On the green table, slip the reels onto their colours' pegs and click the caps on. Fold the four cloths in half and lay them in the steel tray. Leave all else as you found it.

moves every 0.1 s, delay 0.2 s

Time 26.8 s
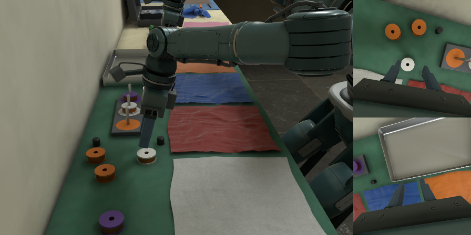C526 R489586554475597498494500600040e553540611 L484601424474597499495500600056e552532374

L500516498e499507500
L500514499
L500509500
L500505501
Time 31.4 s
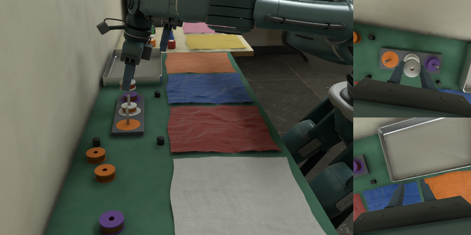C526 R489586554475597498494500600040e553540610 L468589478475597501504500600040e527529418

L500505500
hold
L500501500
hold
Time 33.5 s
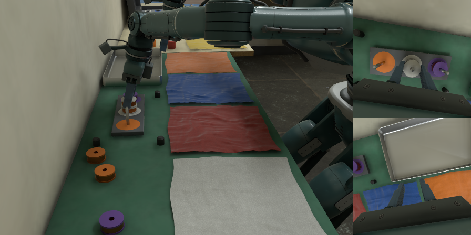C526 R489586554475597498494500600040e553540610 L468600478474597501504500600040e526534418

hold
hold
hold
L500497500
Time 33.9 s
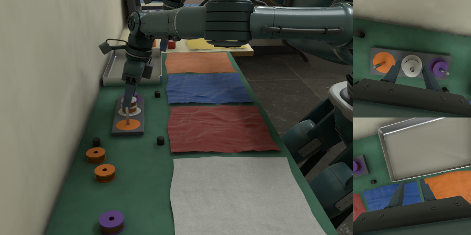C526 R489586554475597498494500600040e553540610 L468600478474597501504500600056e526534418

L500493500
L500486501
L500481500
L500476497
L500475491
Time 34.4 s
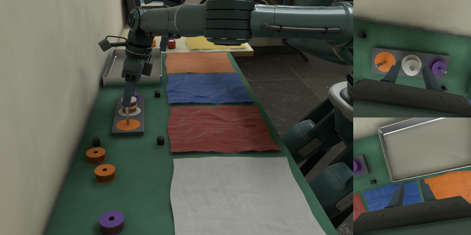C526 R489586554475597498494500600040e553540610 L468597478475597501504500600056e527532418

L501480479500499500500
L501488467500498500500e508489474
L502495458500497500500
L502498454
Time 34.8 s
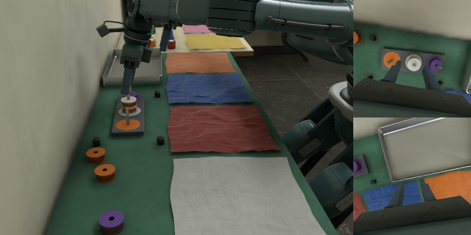C526 R489586554475597498494500600040e553540611 L468588472474597501503500600056e529527411

L502501452500498500500
L501501452500497500500
L501500453500497500500
L502500453500497500500
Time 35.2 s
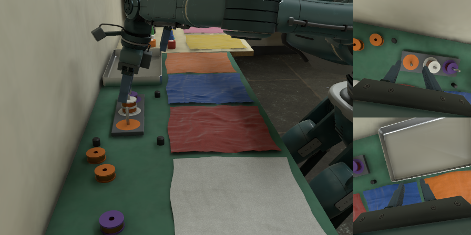C526 R489586554475597498494500600040e553540611 L469587453474597500500500600056e535527396

L502500453
L502500453499498499500
L501500452499497499500
L502500452500497500500
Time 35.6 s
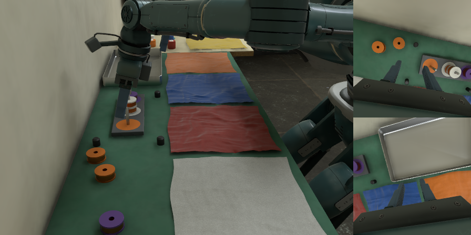C526 R489586554475597498494500600040e553540611 L470587433474597499496500600056e543528384

L502500452500497500500e521501478
L502500453500497500500e518500482
L501500452500497500500
L502501453500498500500
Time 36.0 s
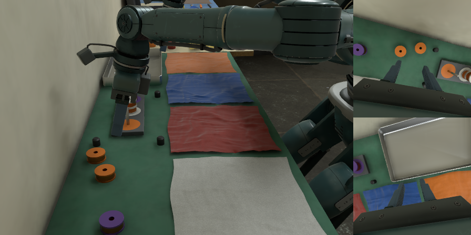C526 R489586554475597498494500600040e553540611 L471587413474597498492500600056e551529375

L502501452500497500500
L502503454
L502508456499498500500
L502515460
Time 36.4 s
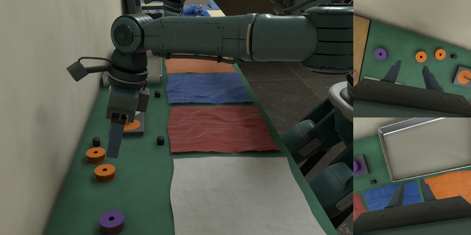C526 R489586554475597498494500600040e553540611 L472587393474597497488499599056e558531369

L502521465500499500500
L502524470
L501523475
L501522480
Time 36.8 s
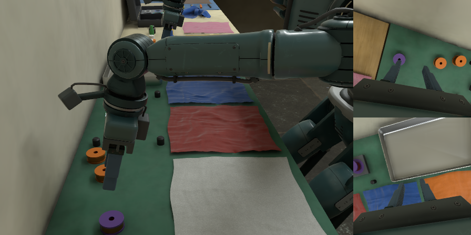C526 R489586554475597498494500600040e553540611 L473595376474597497487500599056e561535367

L500522488
L500520495
L500517499e497502502
L500514499
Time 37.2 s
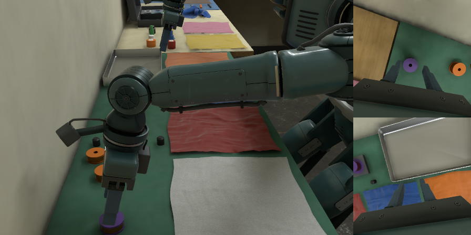C526 R489586554475597498494500600040e553540611 L473603370474597497486500599056e561539366

L500509500
L500506500
L500502501
L500501500
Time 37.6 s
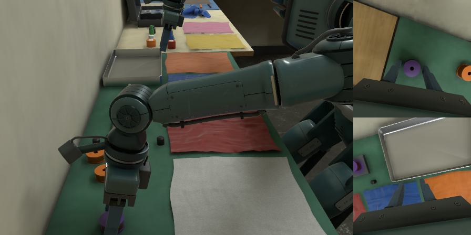C526 R489586554475597498494500600040e553540611 L473609370474597497486500599056e561539367

hold
L500500500
L500500500500500500477
hold
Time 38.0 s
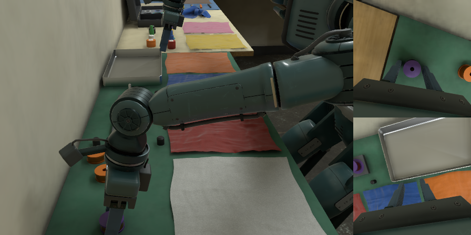C526 R489586554475597498494500600040e553540611 L473609370474597497486500599056e560539367

L500500500
hold
hold
hold
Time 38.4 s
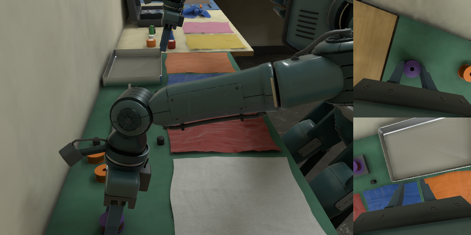C526 R489586554475597498494500600040e553540610 L473609370474597497486500599040e561539367

hold
L500500500500500500490
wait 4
L500497501
L500494502
L500487504
L499482506
L499475509
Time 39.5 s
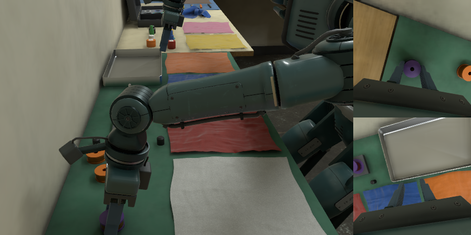C526 R489586554475597498494500600040e553540611 L473607371474597497487500599040e561538367

L499471511
L499467514
L499467519
L499474526500501500500
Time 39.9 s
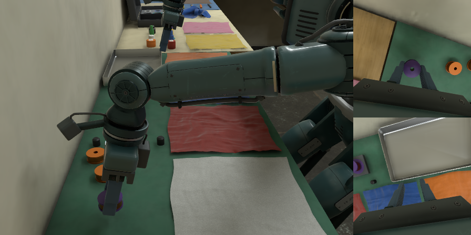C526 R489586554475597498494500600040e553540611 L473597374474597497486500599040e561535367

L498483534500502500500
L498492541500503500500
L498498544500503500500e488492510
L498500546500503500500e486492512
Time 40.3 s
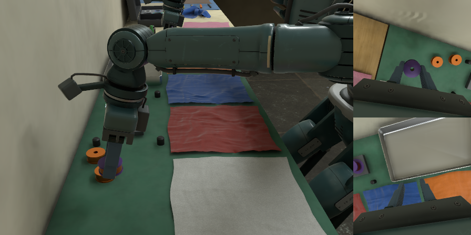C526 R489586554475597498494500600040e553540610 L472587388474597497489500599040e558531369

L498500546500503500500e485495513
L498500546500503500500
L498500546500503500500
L498500545501503500500
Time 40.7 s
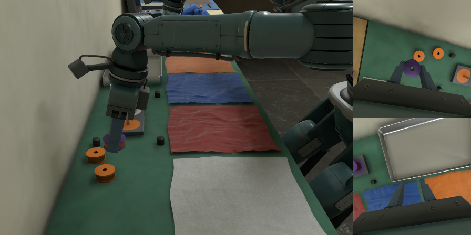C526 R489586554475597498494500600040e553540610 L471587405474597498493500600040e552529374

L498500546501503500500
L497500546500503500500
L497500546500503500500
L498500546500503500500
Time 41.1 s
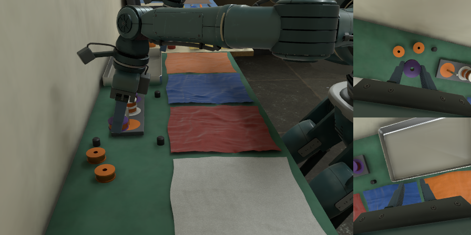C526 R489586554475597498494500600040e553540610 L470587424474597499497500600040e544528382

L498499545500503500500
L498499546500503500500e483495529
L498500546500503500500
L498500546500503500500
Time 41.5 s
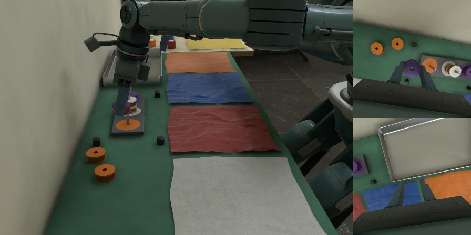C526 R489586554475597498494500600040e553540610 L469587444474597500501500600040e536527393

L498500546500503500500
L498500546501503501500
L498500546501503501500
L498499544500503500500
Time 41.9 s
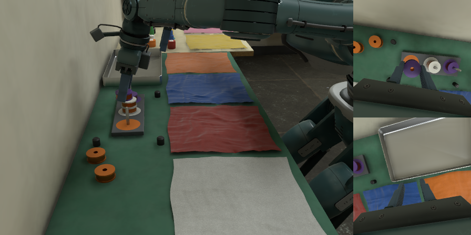C526 R489586554475597498494500600040e553540610 L468587463474597501505501600040e530527407

L498499544
L498500541500502500500
L498500537500503501500
L498500532
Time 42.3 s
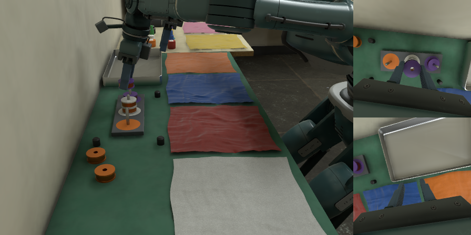C526 R489586554475597498494500600040e553540610 L467587482475597502509500600040e526528423

L499500529500502500500
L499502523
L499504517
L499508509
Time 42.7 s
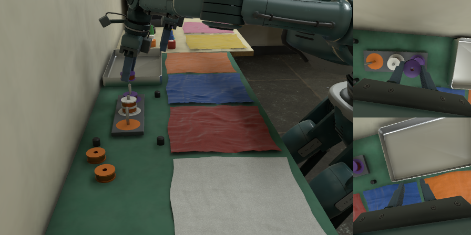C526 R489586554475597498494500600040e553540610 L467587496475597502512501599040e526530434

L500510503
L500509500
L500505499
L500502500
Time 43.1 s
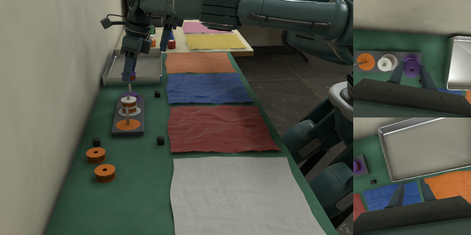C526 R489586554475597498494500600040e553540610 L466591498474597503512500599040e526532437

hold
hold
hold
L501502500500501500500
L501504500
